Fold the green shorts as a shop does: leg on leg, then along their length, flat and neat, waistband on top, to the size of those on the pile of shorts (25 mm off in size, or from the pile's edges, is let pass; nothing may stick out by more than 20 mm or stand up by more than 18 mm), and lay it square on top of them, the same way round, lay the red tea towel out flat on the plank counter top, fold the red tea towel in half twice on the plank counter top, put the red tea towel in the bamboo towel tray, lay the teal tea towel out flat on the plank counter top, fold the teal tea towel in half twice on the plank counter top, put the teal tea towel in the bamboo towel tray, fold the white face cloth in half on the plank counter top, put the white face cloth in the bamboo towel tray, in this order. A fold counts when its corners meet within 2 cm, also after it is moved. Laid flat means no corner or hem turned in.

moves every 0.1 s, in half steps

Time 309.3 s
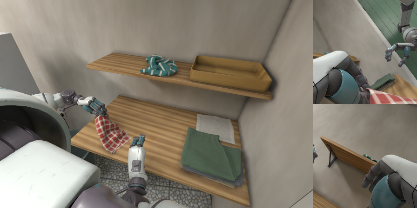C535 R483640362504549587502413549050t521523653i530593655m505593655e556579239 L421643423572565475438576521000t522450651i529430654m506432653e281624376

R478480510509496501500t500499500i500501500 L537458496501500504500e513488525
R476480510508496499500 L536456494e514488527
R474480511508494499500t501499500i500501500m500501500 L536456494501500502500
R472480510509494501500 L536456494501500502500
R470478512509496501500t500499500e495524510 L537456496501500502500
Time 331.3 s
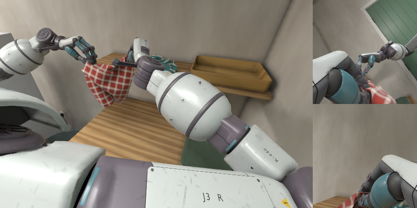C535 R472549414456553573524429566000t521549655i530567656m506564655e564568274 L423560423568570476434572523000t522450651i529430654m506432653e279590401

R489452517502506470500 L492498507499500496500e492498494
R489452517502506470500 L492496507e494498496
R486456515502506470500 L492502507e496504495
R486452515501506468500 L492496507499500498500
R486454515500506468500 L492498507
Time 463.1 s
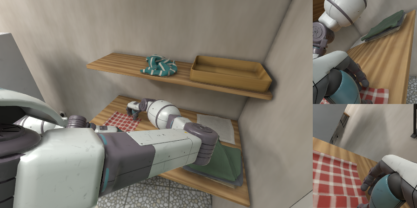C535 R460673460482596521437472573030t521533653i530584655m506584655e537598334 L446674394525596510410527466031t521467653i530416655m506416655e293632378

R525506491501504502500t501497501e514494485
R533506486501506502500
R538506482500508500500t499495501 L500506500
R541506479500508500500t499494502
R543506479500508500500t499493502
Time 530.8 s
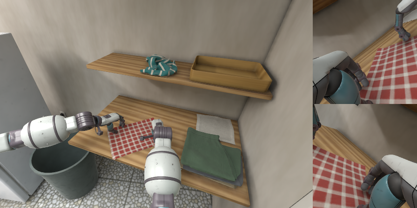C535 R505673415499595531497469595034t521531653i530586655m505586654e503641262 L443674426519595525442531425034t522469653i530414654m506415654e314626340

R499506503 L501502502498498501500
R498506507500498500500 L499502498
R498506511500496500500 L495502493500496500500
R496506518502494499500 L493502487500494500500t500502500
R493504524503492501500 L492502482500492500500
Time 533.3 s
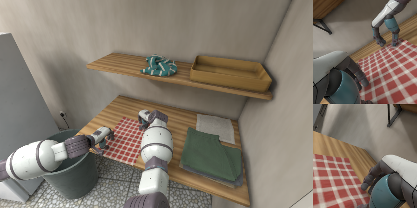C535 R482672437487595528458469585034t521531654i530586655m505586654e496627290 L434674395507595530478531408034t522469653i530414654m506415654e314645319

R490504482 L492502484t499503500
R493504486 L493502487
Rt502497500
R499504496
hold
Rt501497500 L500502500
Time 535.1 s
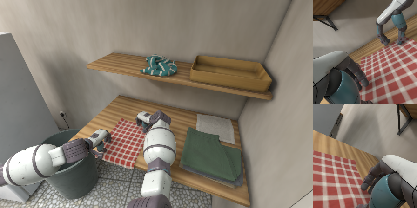C535 R480673432482595526445469577034t522531653i530586655m505586654e498627288 L432674391505595530485531406035t521470653i530414654m506415654e314648315

R502504493498492501500 L499502496
R502504495498494501500t499496501 L499502496501496502500t500502501
hold
L502504499
Rt499495500
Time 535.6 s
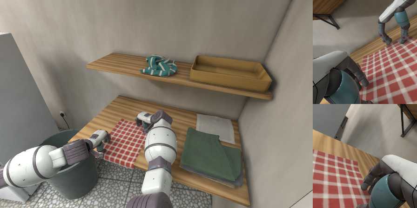C535 R480672430481595524440469574034t522531654i530586655m505586654e498626289 L431674390504595531488531406034t522469653i530414654m506415654e316648314

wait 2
R502504499
hold
Rt500496501
R502502499 L500502500
R502490499 L500490500t500503500e496494508
R502478499t500495500i500501500m500501500 L500478500i500499500m500499500
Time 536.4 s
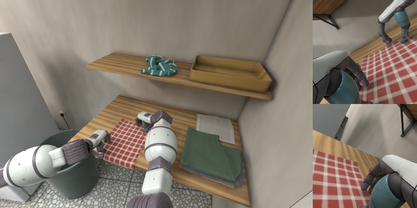C535 R480672430481595524440470574037t521528654i530586655m505586654e499626289 L431673390503595531488531406035t521470654i530414654m506415654e315648314

R501468497505504502500t500497500 L500468500504504499500
R500468489508508504500t500501499i500502500m500502500e519512470 L499470496508508497500i500498500m500498500
R499476473511514507500 L491474493513514495500
R499476456515518507500t500501500i500502500m500502500 L487478488519516493500i500498500m500498500
R498482435516520509500 L481484481519518493500t500501500m500498500
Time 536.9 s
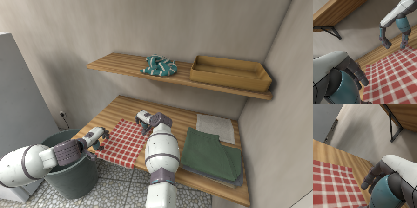C535 R480664424480592534450460577041t521527653i530588655m505588654e503632278 L430666389510591540480541411040t521472653i530412654m506412654e308646314

R498482420518520510500t500499500i500502500m500502500 L477486476519518493500
R495486408518520510500t500498500i500502500m500502500 L474486475521520493500t500502500i500498500m500498500e426478483
R493492401517520511500t500499500 L474494473521520495500i500499500e425478480
R492492399516520509500t500498500i500502500m501502500 L472494474521518495500t500503500i500497500m500497500e430478476
R492496399516520509500 L474498473519518493500t500501500i500499500m500499500
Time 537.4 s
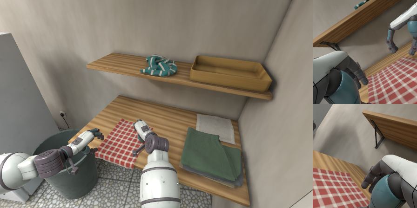C535 R479660401481584551468445577045t521525653i530591655m506591654e506646246 L423662383523582553469558424045t521475653i530409654m506409654e290641309

R492498405518520509500t500497500i500503500m500503500 L474500475519518493500t500503500i500497500m500497500
R490502412518518509500t500499500i500501500m500501500 L477504476518516492500t500501500i500499500m500499500
R490504417520516508500t500497500i500503500m500503500e455536389 L479506478519514489500t500504500i500497500m500497500
R489506419521514505500t501498500i500501500m500501500e453528391 L480508479521512488500t501501500i500499500m500499500
R487508422523514505500t501496500i500503500m500503500e459518394 L480512479521512488500t501504500i500497500m500497500
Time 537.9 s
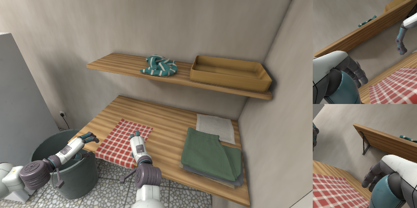C535 R476660379484572567483431570052t521522653i530594655m506594654e496655216 L418662377536569563466572440051t521478653i530406655m506406654e277638300

R487506422522514503500t500499500i499501500m500501500e466508397 L481512481521510486500t500501500i500499500m500499500
R487510422520514503500t500497500i499503500m500503500e473500399 L482518479521510486500t500504500i500496500m500497500
R486510422521512505500t500499500i500501500m500501500e483492404 L483520481521510486500t500501500i500499500m500499500
R486510429520512503500t500497500i500503500m500503500e496482415 L485520482519510487500t500503500i500497500m500497500
R486514437518510502500t500499500i500501500m500501500e507478430 L487522486516508490500t500501500i500499500m500499500
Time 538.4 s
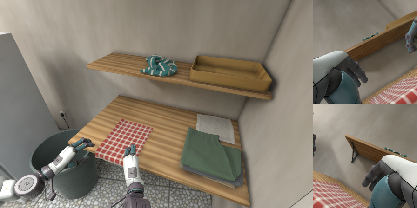C535 R473661361491558581492419558058t521519653i530597655m506597654e490655191 L414666372550553569470585457058t521481653i530403654m506402654e271639289

R490510453514508504500t500497500i500502500m500502500 L490518489512506492500t500503500i500498500m500498500
R493512467510506503500 L493514492509506495500i500498500
R497504484 L497506497
R498504494i500501500m500501500 L499502498502500499500m500499500
hold
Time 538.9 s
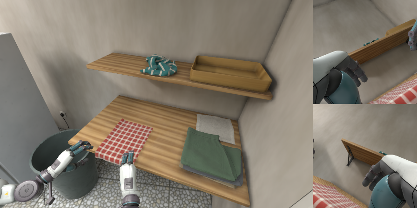C535 R472662355493553584495415553062t521517653i530599655m506599654e493651183 L413668371553547570471588463062t521483653i530401654m506401654e270638287

L500502500
hold
R500508500503500501500 L500506500501502497500
R499520498506502500500t500499500i500501500m500501500 L500514500503502497500t500501500m500499500
R499534498511504500500 L499524503507502495500
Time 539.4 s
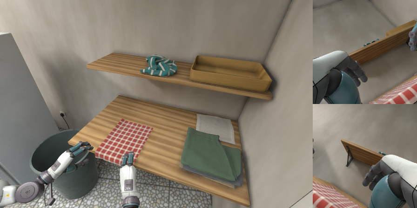C535 R472664355494550586496414550063t521516653i530599655m506600654e496650184 L413670371554545571472589464063t521484653i530401654m506400654e270639288

R499542496513504502500i500501500m500501500 L499528503508502493500i500499500m500499500
R499546496515502501500t500499500i500501500 L499532504510504492500t500501500
R497548497517502500500t500498500i500502500m500501500 L502534506512504492500i500498500m500499500
R495548498519504500500i500501500m500501500 L503534508511504490500t500501500m500499500
R496544499519504500500i500501500m500501500 L503532508509504490500t500501500m500499500
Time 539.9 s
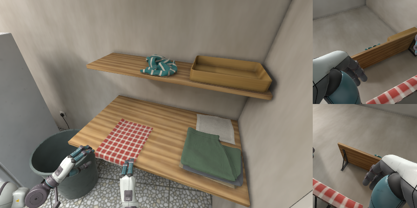C535 R471674354496538592498408538066t521515653i530601655m506601654e503647189 L414677372559535573478594473065t521485653i530399654m506399654e275641290

R496536499520504502500i500501500m500501500 L501524508510504492500t500502500m500499500
R496528501518504502500 L503522508510504492500m500499500
R494522502513504502500 L506516511508504493500
R497514510508502499500 L510512511507504495500
R498510520 L513506519
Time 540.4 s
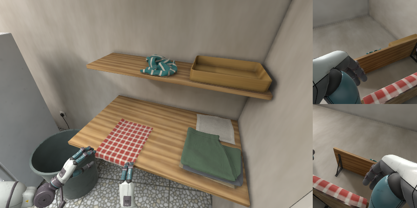C535 R470681355498524597499403524067t521514653i530602655m506602654e499651195 L415681375564524573484597482067t521486653i530399654m506398654e280643295

R500510532 L517506524
R502508542 L522506526
R504506547 L523504530
R502502548 L523502530
R503500544500500500500 L521500529
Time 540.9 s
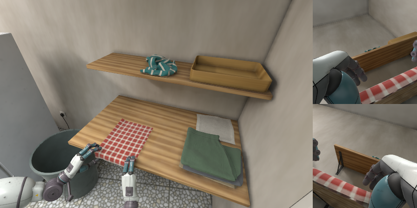C535 R471682367498524597499403524067t521514653i530602655m506602654e497654205 L421682382564524573484597482067t521486653i530399654m506398654e286645299

R500492532 L518492521
R499488522 L512488515
R500482511 L505484507
R499482503 L501484502
L500490500
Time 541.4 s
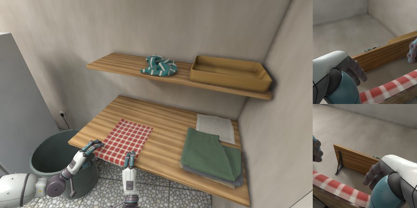C535 R471679370498524597499403524067t521514653i530602655m506602654e497654208 L423679385564524573483597482067t521486653i530399654m506398654e288645301

hold
hold
R499498498 L499500498
R498498494 L499498496
R497498491 L498498494
R495498487 L497498492
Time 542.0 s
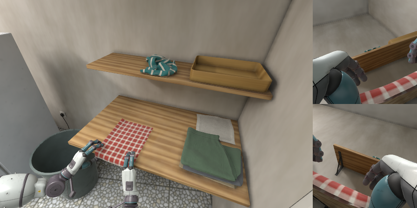C535 R470679369498524597499403524067t521514653i530602655m506602654e497654207 L423679384564524573484597482068t521486653i530399654m506398654e288645300

R495496485 L497496491
R494496483t500501500 L496496489t500498500i500501500m500501500
R493494481i500499500m500499500 L495494487t501496500i500502500
R493494481t500502500i500498500m500498500e503496484 L495492487t501492500i499505500m500502500
R495494485i500499500m500499500e504496488 L496492489t501488499i499507500m500504500
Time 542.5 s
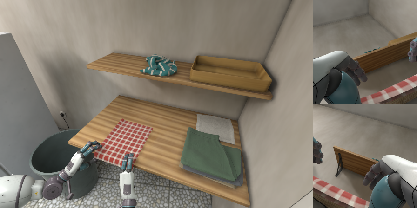C535 R469678365498524597499403524066t521515653i530601655m506601654e497654203 L422678381564524573483597482065t521485653i530400654m506399654e285644299

R498494488t500506500i500497500m500498500e503496490 L497492491t500494500i500504500m500503500
R499494492t500502500i500497500m500497500e501498491 L497494492t500495500i500504500m500504500
R498494494t500504500i500495500m500495500e502498493 L496492495t500495499i500505499m500505499
R498496494t500504500i500495500m500495500e501500496 L496496495t500494499i500506499m500505499
Rt500502500i500499500m500499500e501498496 L497496497t499501500i500500501m500501500
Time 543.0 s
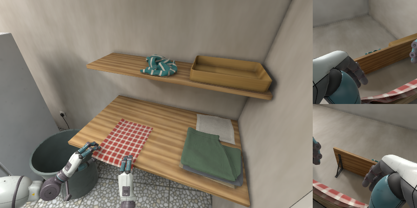C535 R468676363498524597499403524055t521520653i530596655m506596654e497653200 L421676379564524573484597482045t522473653i530410654m506406654e284643298

R501496497t500507499i500496499m500498499 Lt499502501i500499501m500502501
R499498498t500501500i500497500m500497500 L499500498t499500500i500500501m500500501
R499498498t500504500i500496500m500495500 L499500498t500494499i500505499m500502500
R499498498i500496500 Lt500498500i500502500m500502500
Ri500499500m499500500 Li500502500m500501500
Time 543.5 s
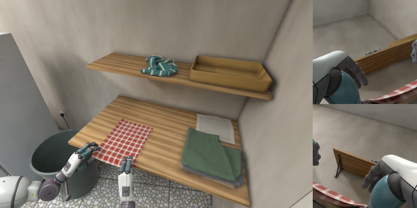C535 R468675362498524597499403524045t522525653i530591654m506591654e497653200 L421675379564524573484597482041t521471653i530412654m506408654e283643297

Rt500507499i500496500m500499500 L499500498t500496499i500504499m500502499
Rt500501500i500499500 Lt500501500i500499500m500502500
Rt500503500i500498500m500498500 Li500498500m500502500
Rt500499500m500499500 Lt500502501i500498501m500500501
Li500501500
Rt500499500m500499500 Lt501495500i500504500m500501500
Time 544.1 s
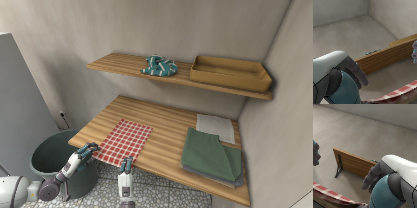C535 R468675362498524597499403524039t522529653i530588654m506589654e497653200 L421675378564524573484597482041t521472653i530412655m506410655e283643297

Lt500499500i500501500m500502500
Lt500501500i500499500
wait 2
Rt500501500i500499500m500499500 Lt500499500i500501500m500501500
Rt500502500 Lt500499500
R500502500t500506500i500497500m500498500 L500502500i500502500m500502500
Rt500501500i500498500m500498500 Lt500499500
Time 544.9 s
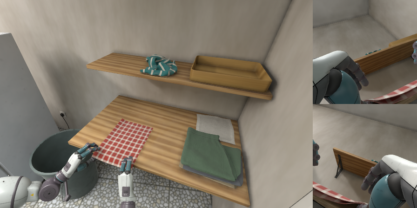C535 R468676362498524597499403524034t522532653i530586654m506587654e497653200 L421676378564524573484597482037t521471653i530414655m506413655e283643297

R500504500t500501500i500499500m500499500 L500504500t500494499i500503499m500502499
R502504499t500505499i500496499m500498500 L500504500t500497500i500503500m500503500
R502506499t500502500i500498500 L500506500t500496500i500504500m500505500
R500506500t500502501i500497501m500496501 L498506501t500497500m500505500
R500506500t500501501i500498501m500496501 L498506501t500497500i500504500m500505500
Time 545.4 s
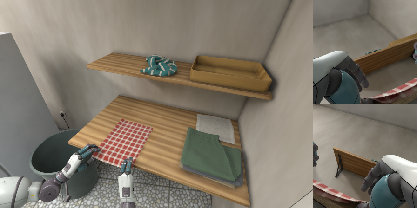C535 R468677362498524597499403524028t522534653i530582655m506583655e497653200 L420677379564524573484597482026t522466653i529418654m506419654e284643297

R500504500t500503500i500495500m500495500 L498506501t500497500i500504500m500505500
R501504497t500505500i500494500m500494500 L500504500t500497500i500504500m500505500
R499506498i500494500m500494500 L499506498t500497500i500504500m500505500
R499508498t500504500i500494500m500494500 L499506498t500496500i500504500m500505500
R500506500t500504500i500495500m500494500 L499506498i500505500m500504500
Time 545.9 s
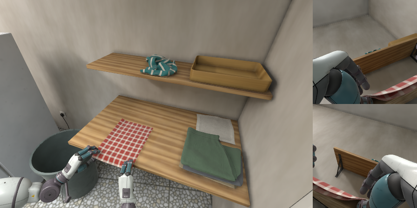C535 R468678362498524597499403524014t522540653i529573655m506574655e497653200 L420678378564524573484597482014t522461653i529425654m506427655e284644297

R499506498t500505500i500495500m500494500 L500506500t500496500i500505500m500504500
R499506498t499505500i500494500m500494500 L499506498t500496500i500505500m500505500
Rt499505500i500494500m500494500 L497504499t499496500i500505500m500505500
Rt500505500i500493500m500494500 Lt499496500i500505500m500505500
Rt500505500i500493499m500493499 Lt500496500i500505500m500505500
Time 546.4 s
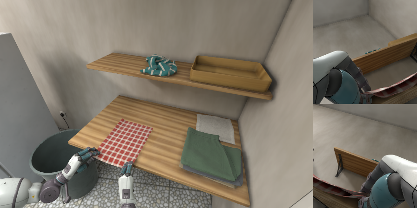C535 R468679361498524597499403524001t521545654i530566656m506567656e497653200 L420679378564524573484597482001t521455653i529433655m506434655e284644297

Rt500506500m500493499 L500502500t500496500i500505500m500506500
Rt500504499i500494498m500496498 Lt500496500i500506499
Rt501512496i500492497m501494497 Lt500494500
Rt502518494i500489496m501492496 Lt500494498m500503498
Rt502521493i499488495m501491496 Lt501488496i500508497m500506497
Lt502483494i500512496m501508496
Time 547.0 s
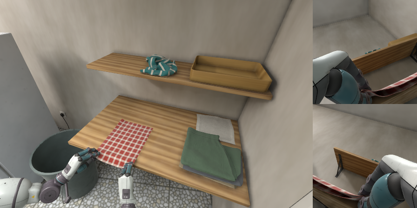C535 R468679361498524597499403524000t521544654i530562654m506564655e497653200 L420679378564524573484597482000t521455654i530436655m505437655e284644297

Lt502481494i499512495
hold
hold
Li500512496
hold
R503502503496500501500 L501498504497500499500
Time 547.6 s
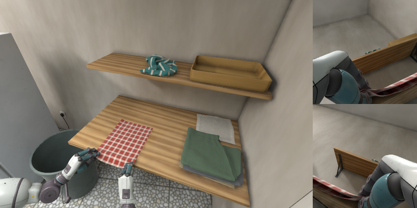C535 R468679361498524597499403524000t520544654i530562654m506564655e497653200 L420679378564524573484597482000t521455654i530437655m506437655e284644297

R504496505492500503500 L502490506494500500500
R506488511489500504500 L504482511489500504500
R510478516483502506500 L503474516483500506500
R509472520479502507500 L505470520479498507500
R508468523475500509500 L507464527477498508500
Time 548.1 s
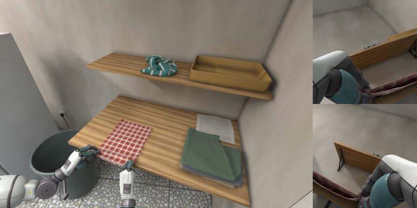C535 R469676363498535593503407536000t520543655i529560654m506561654e495654197 L420676380563535569480593470000t522456654i530437655m506440654e280642296

R511462532475500509500 L511460537475500509500e494498494
R514462540475500509500i500492497 L512470534474500509500e497502492
R516462545477500508500 L510474528474500509500
R515460548484500508500 L508474529477500508500
R513460549486502507500t500530493i500502501m500502501e362542559 L508476529477500508500
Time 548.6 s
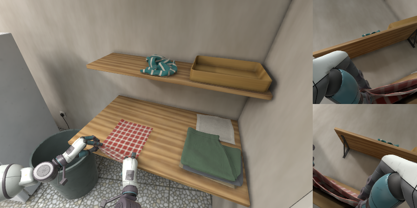C535 R471670367492557581511419558006t523527657i529551650m506556652e468663196 L423667387559554560473583451000t522455654i530437655m506441654e280642296

R514460552485502505500t499529494i500506502e379530578 L509478531475500509500t501483495i499509496m500503498
R512470547479500505500t501521495i500501500e410518582 L511474532474500509500t500485496i499509497
R515472531475500507500t502518496i500497499e439510574 L513470531474500509500t501484495i499510496
R516468526474502509500t503519495i500496498e469506574 L512466528474500509500t501483494i499512495m500504498
R512468530474502509500t503520495i499495498m500498499e498502573 L511468530472500510500t501482494
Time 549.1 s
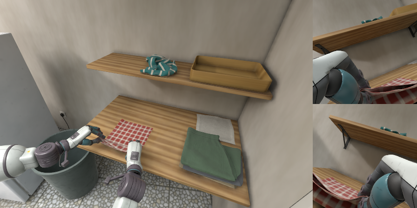C535 R474661378488571569516433572000t520542655i530561654m506561654e447668216 L426661395555570546468568434000t522454654i531436655m506440654e278629315

R511468532474500509500i499493497e521498573 L509470533472500510500
R512468534473500507500t503519494i499491497m500496498e542494572 L510468535472500510500
R514470533471500508500t503520494e559490571 L512470534472500510500
R514466533472500510500t503521493i499490496e569482571 L512466534472500510500
R513462531474500509500t503522493i499489496m500495498e578476572 L511464532472500510500
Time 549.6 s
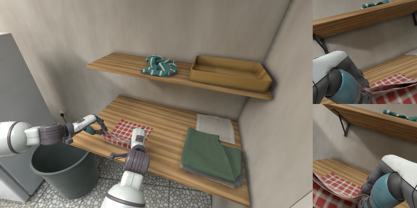C535 R477654385482585550521454586000t519544655i530562655m506561654e458666235 L428654403548584527463547420000t522454654i531436655m506440654e281612334

R511462532474500509500e586470570 L511462532472500510500
R511464532473500507500e589464573 L511464532472500510500
R513464536474500509500e590456575 L513462536472500510500
R512472534474500509500e582454571 L512472534472502510500
R514482535475500509500e558458569 L513482536475500509500
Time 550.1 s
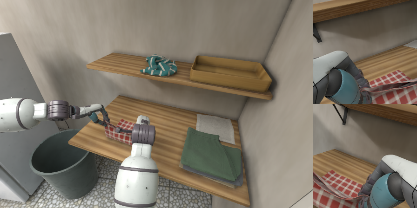C535 R480646393475592529524477594000t519544655i530562655m505561654e480656253 L431645410540591505460523412000t522454654i531436655m506440654e287596349

R514494535479500507500 L513494536479500507500
R513508538483500506500t503519494i499491496m501496498 L513506536483500506500t501485495i498511496
R511514538487500505500t503518495i499492497m501497499 L511514538485500505500t501483495i498512496
R513520538487500505500t503516495 L511522538487500505500t501485495i499511496
R513522536489500504500t503515496i500493498 L513522538489500504500t500489497i500508497m500502499
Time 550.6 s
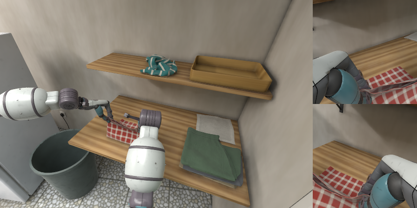C535 R483648402469594514525494597000t519544655i529562655m506561655e485649267 L434647419535593491458507409000t522454654i530436655m506440654e296591355

R513522536491500503500t503514497m500497499 L513524536489500504500t500490497i500507497
R509526533490500501500t503514497i500494498m500498499 L512526534489500504500
R509528533490500501500t503516496i500494498m500497499e519472531 L511528532491498503500e537496515
R511528532491500503500t503515496e533466527 L511528532491498503500
R515526531489500504500t503516495i499493497m501496498e527468529 L511528532491500503500
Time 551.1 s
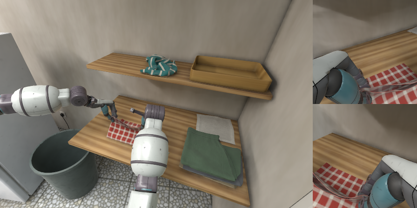C535 R486654411467594504525504597000t520544655i531562655m505562655e488642276 L437654428532593481459496409000t522454654i530435655m505440654e306590359

R512526530489500504500t503518495i499492497 L511528532489500504500
R511526530491500503500t503519494i499490496m501495497 L510526528491500503500
R509520526492500503500t503517495i499491497m500496498 L507518527492500503500
R507516519494500502500t503518494i499490496 L507514521494500502500
R505510513496502501500t503517495i499491497 L505512515497500503500
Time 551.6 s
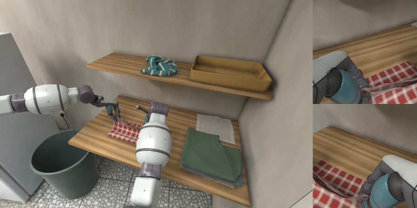C535 R488660417463593496524514596000t520544655i530562655m506561655e489636285 L439660434530592473459487410000t522454654i530435655m505440654e316591362

R503506508t502513497i499494498m500497499 L504506505499500503500
hold
L498500501
Rt503514496 L498500501
hold
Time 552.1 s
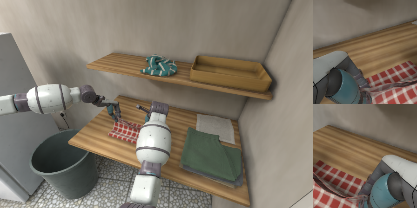C535 R488661418463593496525514596000t519544655i530563655m505562655e489635286 L440661435529592473459486410000t522454654i530435655m505440654e317591362

hold
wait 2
R501498502 L501498502
R501498504 L501498504
R502496506498500501500 L502496506498500501500
R503496508 L501498508
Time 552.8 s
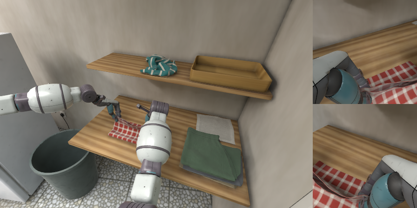C535 R489661419463593495525515596000t519544655i530563655m505562655e489635286 L440661436528592472459485410000t522454654i530435655m505440654e318591362

R504494511498500501500 L501496510498500501500
R504496511496500501500 L503496509496500499500
R503496509e509484514 L505494509
R503496509e516482509 L503494508498500501500
R505496507e518484504 L502496506
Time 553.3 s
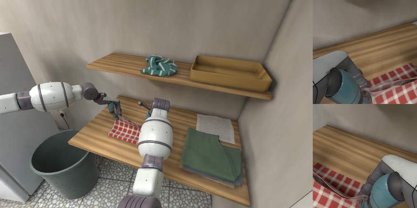C535 R490660422462592493525517595000t519544655i530563655m505562655e491631289 L441659438528591470459483410000t522454654i530436655m505440654e321591363

R501496504498500501500e517486505 L501496504
Re511494502
R501500502
R501498502
hold
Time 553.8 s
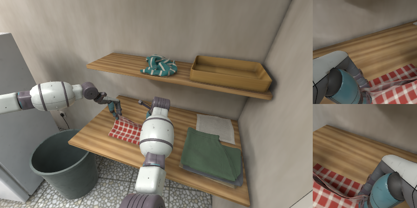C535 R490659422462592492525518595000t519544655i530563655m505562655e493629290 L441659439528591470459483410000t522454654i530435655m505440654e321590363

hold
hold
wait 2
R501502502 L499504503498500501500
R499506504 L499506504
R500510506 L501510508
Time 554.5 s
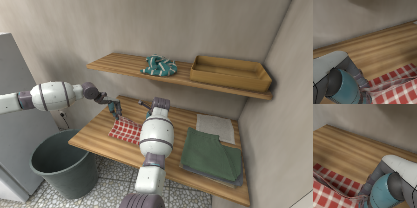C535 R490660423462592492525518595000t519544655i530562655m505562655e493629290 L440660439528591469459482411000t522454654i530436655m505440654e322590363

R499514509 L501514508
R499516509 L500518511498500501500
R500520511498500501500 L500518511
R501520510 L502518512
R501520510 L502520512
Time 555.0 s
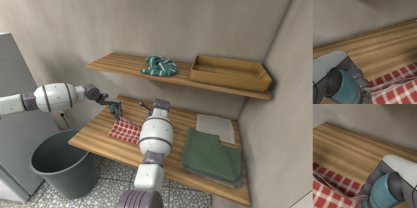C535 R490665425462592491524519595000t519544655i530562655m505562655e491628293 L441664442528591468459481411000t522454654i530435655m505440654e325592363

R501520510 L504522511
R504518511 L503520509
R504518511 L504518511
R505518509 L502518512
R503518509 L503518509
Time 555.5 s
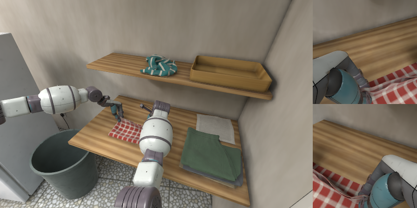C535 R491670428462592491524519595000t519544655i530562655m505562655e490627295 L441670445528591468459481411000t522454654i530436655m505440654e330595363

R503516508 L503516508
R502512506 L505512507
R501508504 L502508506
R501504502
hold
